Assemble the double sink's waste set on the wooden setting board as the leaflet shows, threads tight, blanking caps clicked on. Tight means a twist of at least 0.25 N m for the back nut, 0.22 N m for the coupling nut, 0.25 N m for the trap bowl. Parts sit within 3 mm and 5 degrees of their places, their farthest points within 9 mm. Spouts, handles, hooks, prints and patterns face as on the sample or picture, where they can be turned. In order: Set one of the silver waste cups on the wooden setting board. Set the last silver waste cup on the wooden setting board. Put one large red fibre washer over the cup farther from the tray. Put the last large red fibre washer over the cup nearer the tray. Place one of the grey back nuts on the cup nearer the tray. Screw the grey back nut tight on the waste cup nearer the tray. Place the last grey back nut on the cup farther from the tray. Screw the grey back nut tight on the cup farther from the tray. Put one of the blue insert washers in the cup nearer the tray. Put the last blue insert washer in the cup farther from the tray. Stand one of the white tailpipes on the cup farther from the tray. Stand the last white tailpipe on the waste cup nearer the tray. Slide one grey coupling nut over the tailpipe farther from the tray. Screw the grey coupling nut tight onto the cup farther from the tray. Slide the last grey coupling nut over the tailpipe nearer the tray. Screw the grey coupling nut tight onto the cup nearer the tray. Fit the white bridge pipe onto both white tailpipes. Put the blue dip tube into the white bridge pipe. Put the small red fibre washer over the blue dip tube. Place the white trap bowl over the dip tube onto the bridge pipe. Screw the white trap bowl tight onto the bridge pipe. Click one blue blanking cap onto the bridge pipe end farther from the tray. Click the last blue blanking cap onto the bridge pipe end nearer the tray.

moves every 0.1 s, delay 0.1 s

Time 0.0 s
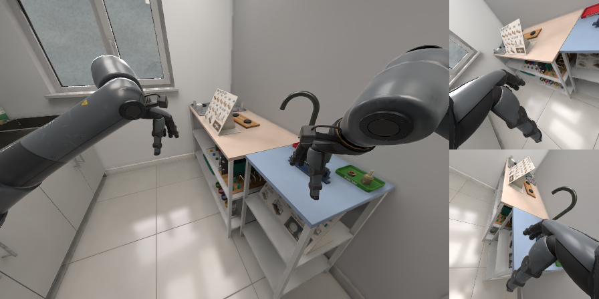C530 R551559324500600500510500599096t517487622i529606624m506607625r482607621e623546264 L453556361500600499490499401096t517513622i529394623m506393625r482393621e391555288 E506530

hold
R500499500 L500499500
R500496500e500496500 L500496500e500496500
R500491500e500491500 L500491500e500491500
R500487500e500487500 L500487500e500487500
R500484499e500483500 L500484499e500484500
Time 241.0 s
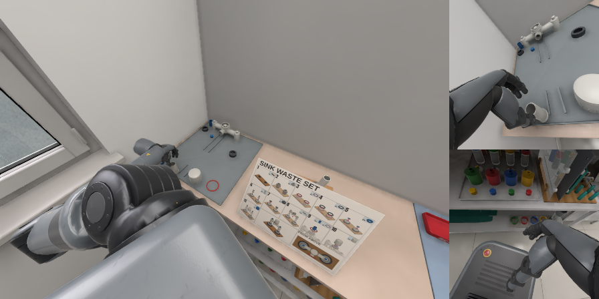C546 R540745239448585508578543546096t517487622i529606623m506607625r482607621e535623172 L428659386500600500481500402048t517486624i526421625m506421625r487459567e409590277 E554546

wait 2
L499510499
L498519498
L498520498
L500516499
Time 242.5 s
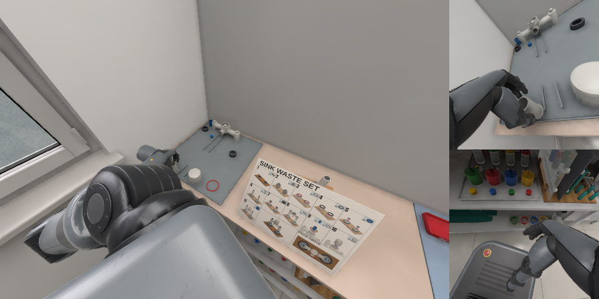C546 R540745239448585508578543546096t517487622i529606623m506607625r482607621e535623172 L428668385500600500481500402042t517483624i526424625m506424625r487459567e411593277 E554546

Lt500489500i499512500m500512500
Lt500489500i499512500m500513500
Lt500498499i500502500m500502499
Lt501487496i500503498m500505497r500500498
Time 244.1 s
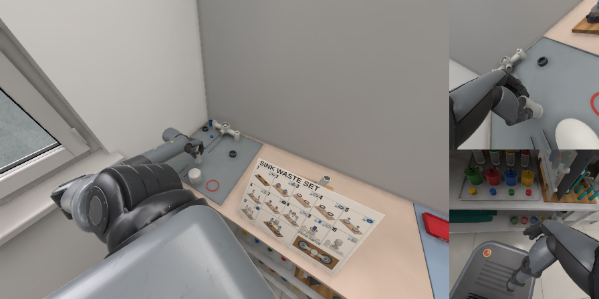C546 R540745239448585508578543546096t517487622i529606623m506607625r482607621e535623172 L468657397500600500438499422023t516474623i525435624m506433625r487458557e413588302 E554546

L553492513500518500500r500499499
L553492512500518499500
L554492508500518499500
L555492504500517500500
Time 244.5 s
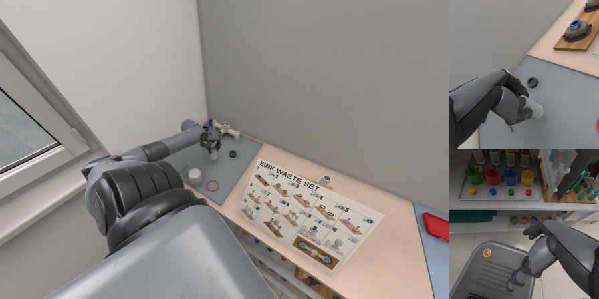C546 R540745239448585508578543546096t517487622i529606623m506607625r482607621e535623172 L491654402500600499419500442023t516474623i525435624m506433625r486457556e422587317 E554546

L554491499501517500500
L554491495501518500500
L553492491500518500500
L552492488500518499500
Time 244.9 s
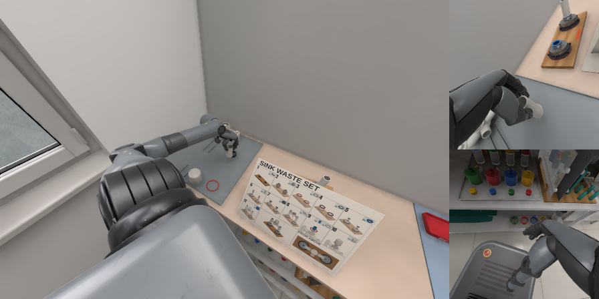C546 R540745239448585508578543546096t517487622i529606623m506607625r482607621e535623172 L514651400499600500406499465023t516474623i525435624m506433625r486457556e433588329 E554546

L551492484500518499500
L551492480500517500500
L551492478500517500500
L550492478500518500500
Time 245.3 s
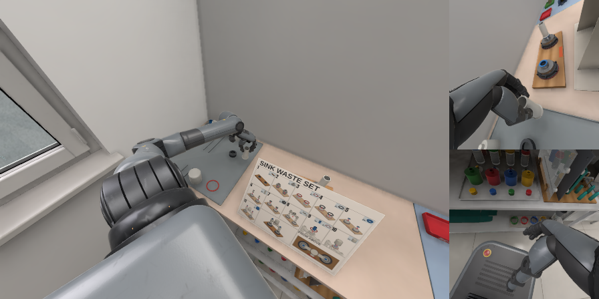C546 R540745239448585508578543546096t517487622i529606623m506607625r482607621e535623172 L537647393499600500400499491023t516474623i525435624m506433625r486457556e446590336 E554546

L550493477500518499500
L549493477500518499500
L549493477500518500500
L549492478500517500500
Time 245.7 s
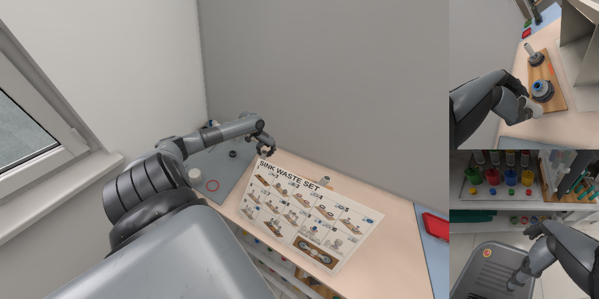C546 R540745239448585508578543546096t517487622i529606623m506607625r482607621e535623172 L558644383500600500402500518023t516474623i525435624m506433625r486457556e462592341 E554546

L545494480500515500500
L538498482500514500500
L526506488500510500500
L513513494500505499500
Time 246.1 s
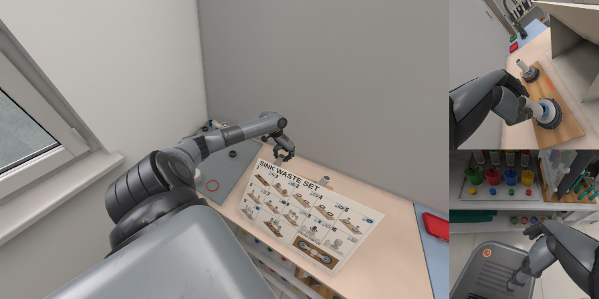C546 R539745239448585508578543546096t517487622i529606623m506607625r482607621e535623172 L574644376499600500407499538023t516474623i525435624m506433625r486457556e478592342 E554546

L504512498
L500506500
L499503500
hold
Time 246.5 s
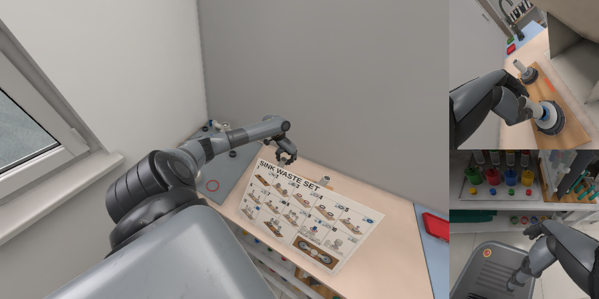C546 R540745239448585508578543546096t517487622i529606623m506607625r482607621e536623172 L576648375500600500408500539023t516474623i525435624m506433625r486457556e480593341 E554546

L500501500
hold
L500500500
hold
hold
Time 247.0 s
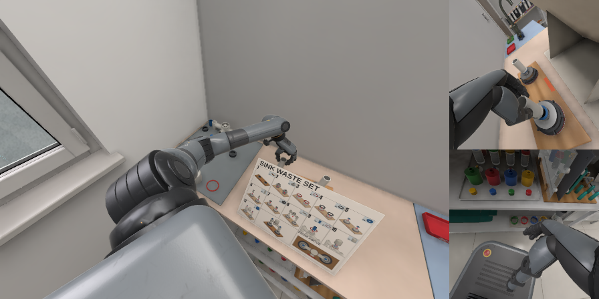C546 R540745239448585508578543546096t517487622i529606623m506607625r482607621e535623172 L576648375500600500408500539023t516474623i525435624m506433625r486457556e480593341 E554546

L499501499
L498502499499500499500
L497503499499500498500
L497504499499500498500
L498504500499500498500
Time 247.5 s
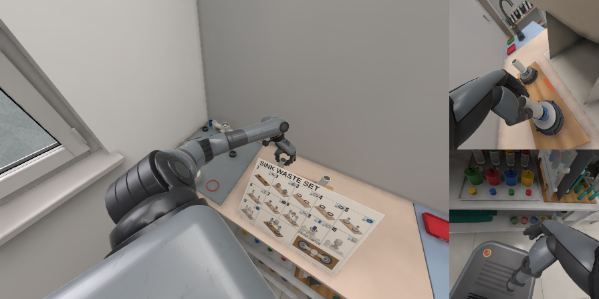C546 R540745239448585508578543546096t517487622i529606623m506607625r482607621e535623172 L575649375502600499408502539023t516474623i525435624m506433625r486457556e479594341 E554546

L499505500
L499505499
L500505499
L500505500
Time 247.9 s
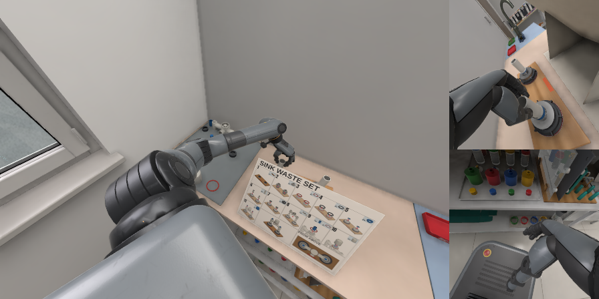C546 R540745239448585508578543546096t517487622i529606623m506607625r482607621e535623172 L574651375503600498408504539023t516474623i525435624m506433625r486457556e478595340 E554546

L500505500
L500503500
hold
L500501500
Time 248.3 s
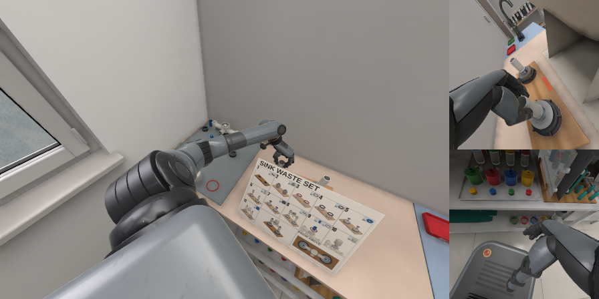C546 R540745239448585508578543546096t517487622i529606623m506607625r482607621e535623172 L575653375503600498408504539023t516474623i525435624m506433625r486457556e479595340 E554546

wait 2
Lt501487497i500506498m500508497
Lt500501500i500501500m500501500
Li500499500m500499500
Lt500501500i500498500m500498500
Lt500501500i500498500m500498500
Lt500502500i500497500m500497500
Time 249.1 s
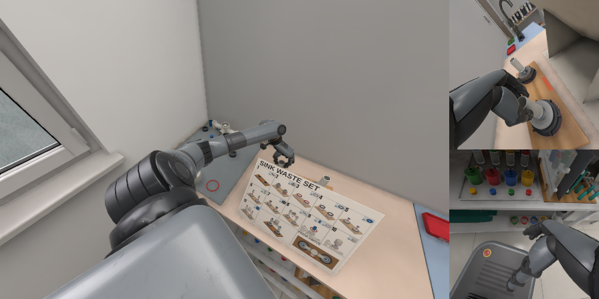C546 R540745239448585508578543546096t517487622i529606623m506607625r482607621e535623172 L575653375503600498408504539028t516476623i525433624m506431625r486457556e479595340 E554546

Lt500508500i501491500m500492500r500501504
Lt500513500i501486500m500487500r500501505
Lt501516500i502483500m500485500r500501505
Lr500501506
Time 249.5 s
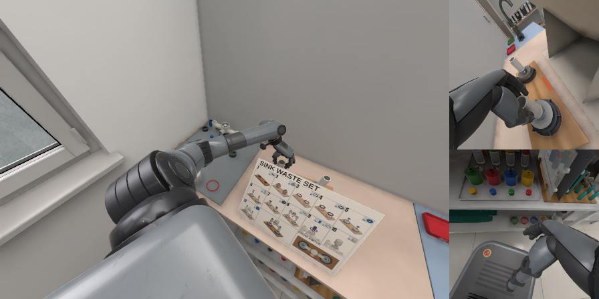C546 R540745239448585508578543546096t517487622i529606623m506607625r482607621e535623172 L575653375503600498408504539048t516485624i526422625m506421625r487458560e479595340 E554546

Lt500506500r500501505
Lt500502500r500501504
hold
Lr500500501
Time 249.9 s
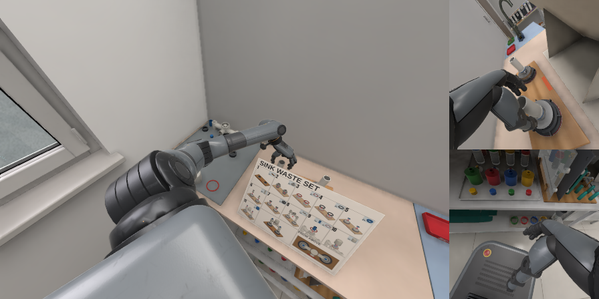C546 R540745239448585508578543546096t517487622i529606623m506607625r482607621e535623172 L575653375503600498408504539065t517494624i527413625m506413625r487460566e479595340 E554546

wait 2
L500493500
L500481500
L495472503500497500500
L487469509500491500500
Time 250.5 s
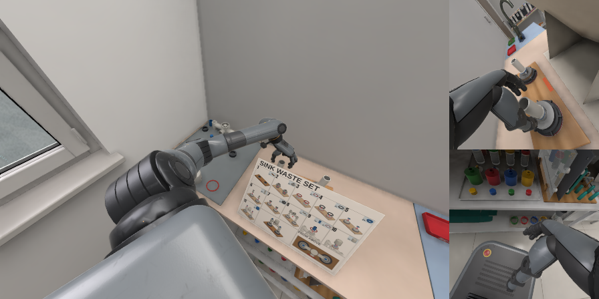C546 R540745239448585508578543546096t517487622i529606623m506607625r482607621e535623172 L575648375504600498408504539065t517494624i527413625m506413625r487460566e476593341 E554546

L477479517499486501500
L469496524499483501500
L465510528499483500500
L464516529500483500500
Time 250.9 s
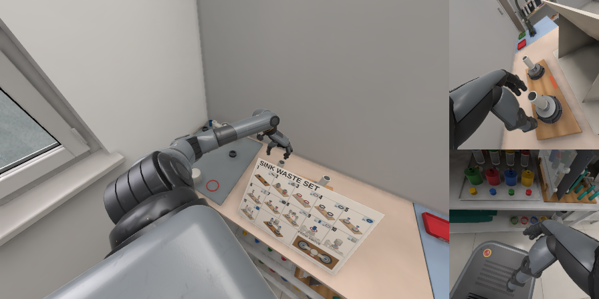C546 R540745239448585508578543546096t517487622i529606623m506607625r482607621e536623172 L564642383503600499402503518065t517494624i527413625m506413625r487460566e465592341 E554546

L465519528500483501500
L465520528500483501500
L466519527500483501500
L465519527500483501500
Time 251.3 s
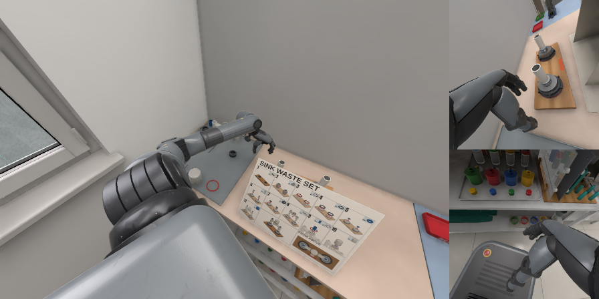C546 R540745239448585508578543546096t517487622i529606623m506607625r482607621e535623172 L548650395502600499400502492065t517494624i527413625m506413625r487460566e456593338 E554546

L465520528500483501500
L465519528500483501500
L465519527501483501500
L466519527501483500500
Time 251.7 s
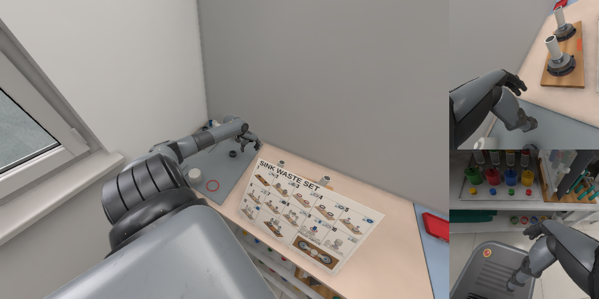C546 R540745239448585508578543546096t517487622i529606623m506607625r482607621e535623172 L533658407501600499406501467065t517494624i527413625m506413625r487460566e452594335 E554546

L466520527500483501500
L469519525500484501500
L476519520501487501500
L485520512501491501500
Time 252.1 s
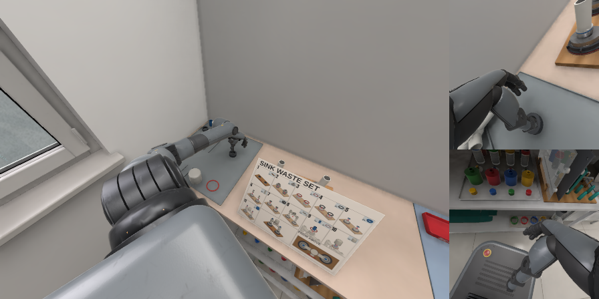C546 R540745239448585508578543546096t517487622i529606623m506607625r482607621e535623172 L519667418501600499416500445065t517494624i527413625m506413625r487460566e452596334 E554546

L493518505501495500500
L498512502
L500507500
L500503499500500501500
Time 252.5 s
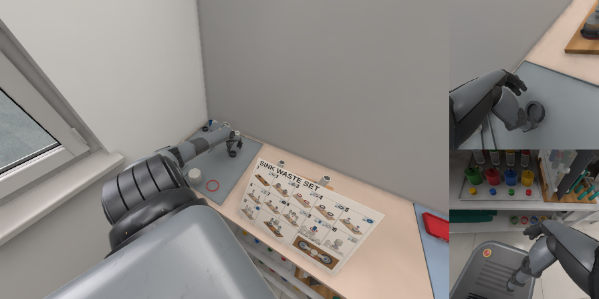C546 R540745239448585508578543546096t517487622i529606623m506607625r482607621e535623172 L516673421501600500420501440065t517494624i527413625m506413625r487460566e454598334 E554546

hold
L500500500
hold
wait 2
L498508499
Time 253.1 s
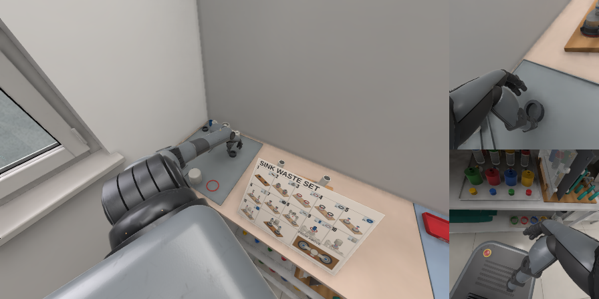C546 R540745239448585508578543546096t517487622i529606623m506607625r482607621e535623172 L516674420500600500420500440065t517494624i527413625m506413625r487460566e454598334 E554546

L497515498
L498516498
L499513500
L500509500
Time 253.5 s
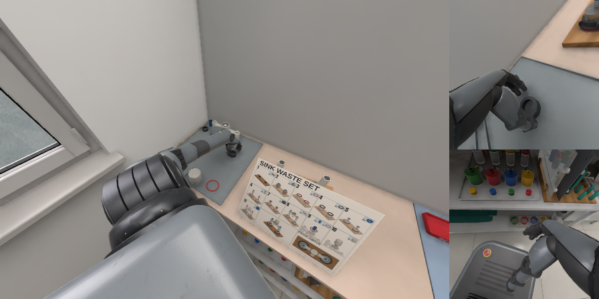C546 R540745239448585508578543546096t517487622i529606623m506607625r482607621e535623172 L515679420500600500420500440065t517494624i527413625m506413625r487460566e457599333 E554546

L500505500
hold
hold
hold
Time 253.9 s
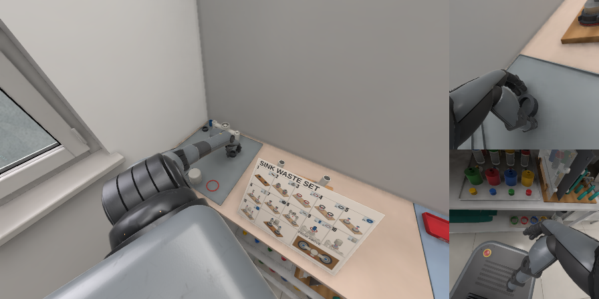C546 R540745239448585508578543546096t517487622i529606623m506607625r482607621e535623172 L515681420500600500420500440065t517494624i527413625m506413625r487460566e458600333 E554546

Lt500494500i499506500m500506500
Lt500488500i499512500m500511500
Lt500488500i499512500m500512500
Lt500489500i499512500m500513500
Lt500499500m500505500
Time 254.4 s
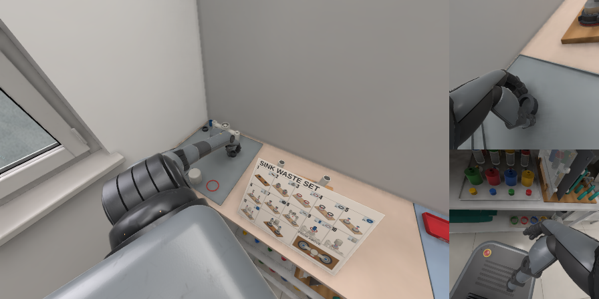C546 R540745239448585508578543546096t517487622i529606623m506607625r482607621e535623172 L515681420500600500420500440045t517485624i526424625m506423625r487460566e458600333 E554546

Lt501484497i500506499m500507497r500500499
Lt503465491i499513497m500514494r500500497
Lt505452482i499519494m500520491
L499494499t505455483i498521494m500522492r500500497
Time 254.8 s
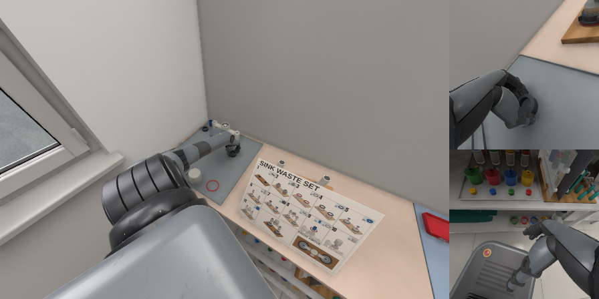C546 R540745239448585508578543546096t517487622i529606623m506607625r482607621e535623172 L515681420500600500420500440041t516483623i526426625m506425625r487460565e458600333 E554546

L497482499t506453482i498524493m500526491r500500497
L488472497t506454482i498525493
L477468492500501500500r500500497
L467467489
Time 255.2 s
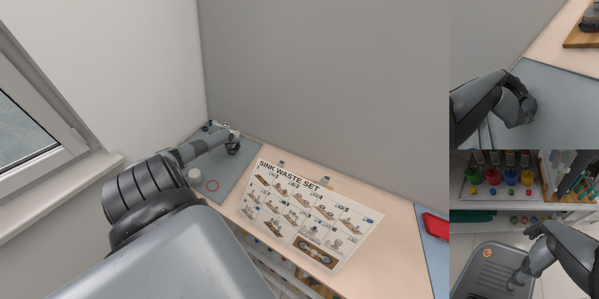C546 R539745239448585508578543546096t517487622i529606623m506607625r482607621e535623172 L511673419499600500420500440040t515482624i526427625m506425625r487460561e447597331 E554546

L463467488t507453481r500500497e456478490
L462467488499501499500
L462468488499502500500
L462467488t508454481i498523493m500525490r500499499
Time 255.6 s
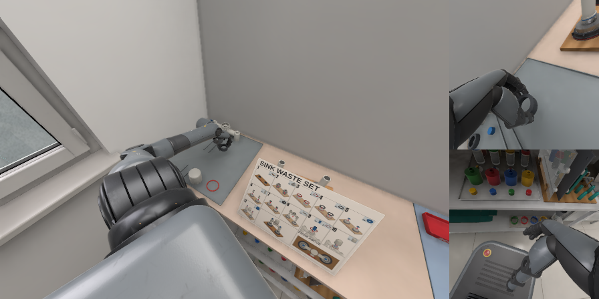C546 R540745239448585508578543546096t517487622i529606623m506607625r482607621e536623172 L496658414500600500419500441040t515482623i526427625m506425625r487460558e429587326 E554546

L462467488500501500500t508455482
L461467488t508456483i498522494m500524491r500499499
L461467488499501500500
L462469489499502500500t506457484m500523491r500499499
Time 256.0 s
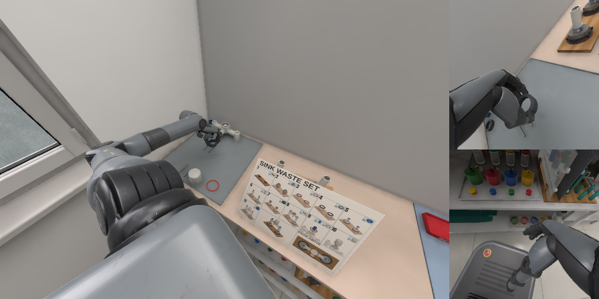C546 R540745239448585508578543546096t517487622i529606623m506607625r482607621e536623172 L479644409500600501418500442040t517482624i526426625m506425625r487458557e416578318 E554546

L465472490t505458485i498522494
L470475491m500523492
L476480493i498521494
L482486495
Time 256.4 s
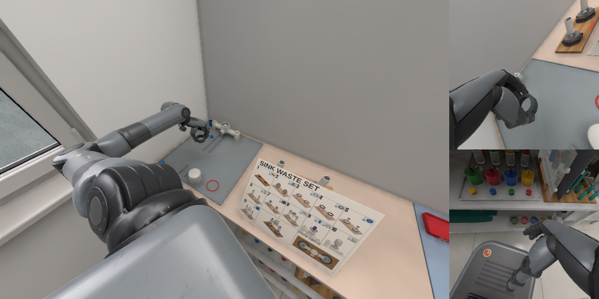C546 R540745239448585508578543546096t517487622i529606623m506607625r482607621e536623172 L466632404500600501417501444040t517482624i526426625m506425625r486458557e410574310 E554546

L488491497499501500500
L494495499
hold
hold
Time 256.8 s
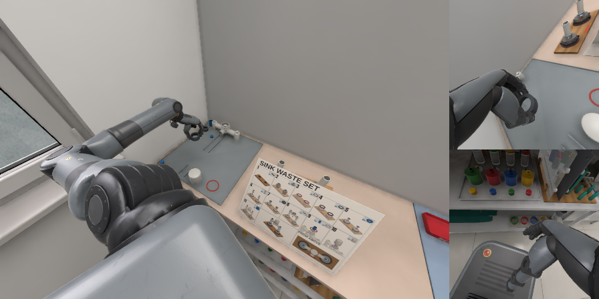C546 R540745239448585508578543546096t517487622i529606623m506607625r482607621e536623172 L461629403500600500417500444040t517482624i526426625m506425625r486458556e409573309 E554546

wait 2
B500500498
B500500492
L500500500 B500500481
L501500500 B500500469
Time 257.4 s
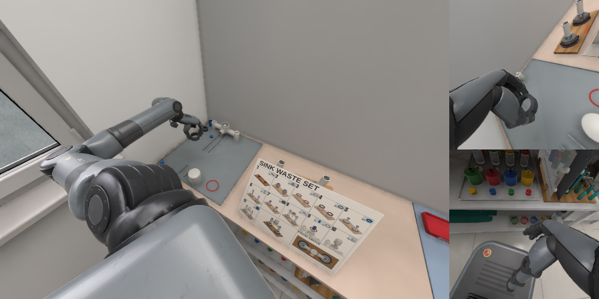C546 R540745239448585508578543546096t517487622i529606623m506607625r482607621e535623172 L461629403500600500417500444040t517482624i526426625m506425625r486458556e410573310 E554546

B500500459
B500500452
L502499500 B500500445
R500500499 B500500438
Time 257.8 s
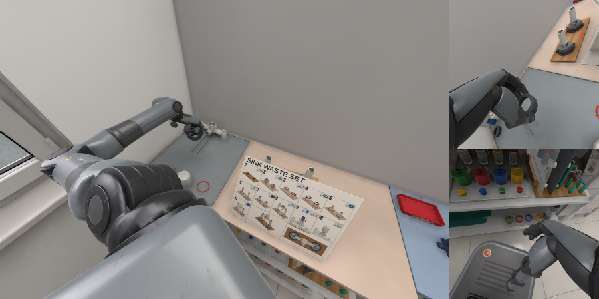C546 R540745239448585508578543546096t517487622i529606623m506607625r482607621e534623171 L461629403500600500417500444040t517482624i526426625m506425625r486458556e411573311 E554546

B500500432
B500500426
L501500500 B500500422
B500500419
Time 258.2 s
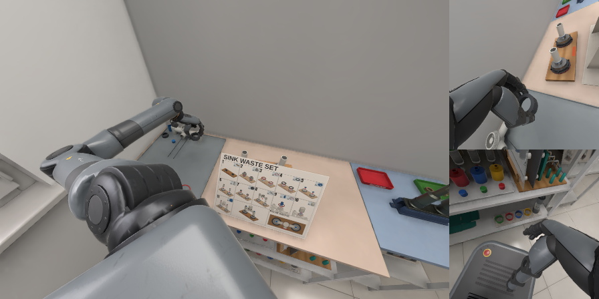C546 R540745239448585508578543546096t517487622i529606623m506607625r482607621e534623171 L462629403500600500417500444040t517482624i526426625m506425625r486458556e412573312 E554546

B500500418
B500500418
B500500419
B500500422
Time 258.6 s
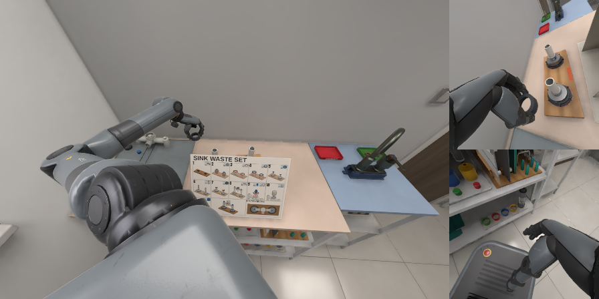C546 R540745239448585508578543546096t517487622i529606623m506607625r482607621e534623171 L462629403500600500417500444040t517482624i526426625m506425625r486458556e412573312 E554546

B500500426
B500500432
B500500438
B500500444
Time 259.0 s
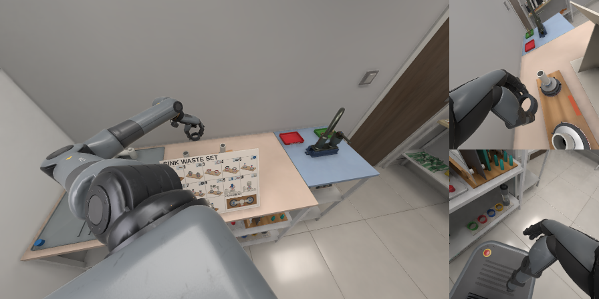C546 R540745239448585508578543546096t517487622i529606623m506607625r482607621e534623171 L462629403500600500417500444040t517482624i526426625m506425625r486458556e411573311 E554546

B500500452
L499500499 B500500461
B500500471
L498500500 B500500480
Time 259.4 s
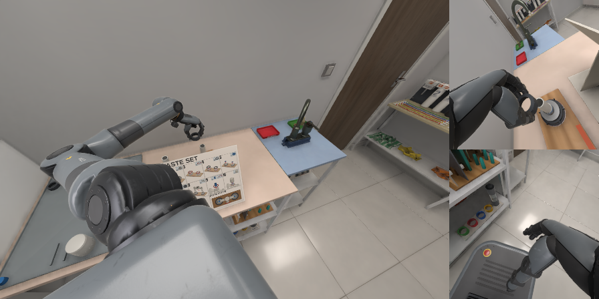C546 R539745239448585508578543546096t517487622i529606623m506607625r482607621e535623172 L462629403500600500417500444040t517482624i526426625m506425625r486458556e410573310 E554546

B500500490
R500500501 L498500500 B506500498
B519500501
R501500501 B532500501
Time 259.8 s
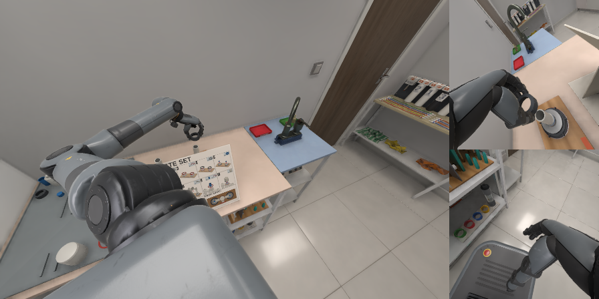C546 R540745240448585509578543546096t517487622i529606623m506607625r482607621e538623174 L462629404501600500417500444040t517482624i526426625m506425625r486458556e412574311 E554546

B538500500
B532500500
B517500500
hold
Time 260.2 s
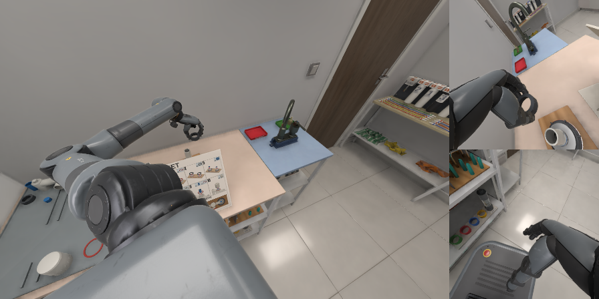C546 R538746238447585508577544546096t517487622i529606623m506607625r482607621e533623171 L460629403500600499417499444040t517482624i526426625m506425625r486458556e407573307 E554546

L491496493
hold
hold
hold
